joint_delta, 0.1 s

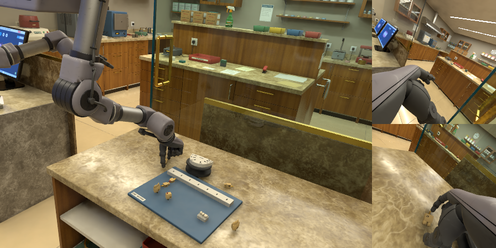R joints -22 -2 91 9 -33 -18, 313 -238 14, 0 0 -100, 98 18 0, 32, tips 15 15 124, 23 79 125, 5 43 74, -11 40 66, -27 37 59. L joints -28 10 132 156 41 -75, 422 217 310, 80 -37 -47, -43 -90 -3, 96, tips 15 12 123, 26 -105 124, 5 -106 125, -16 -106 122, -40 -102 103. Torso joints 727. Base. Camera -473 -778 580, 79 47 -39, 54 -84 9

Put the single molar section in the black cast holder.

R495499515496489503480t501515499i499487499m500500497r500500497l500500497 B500500500
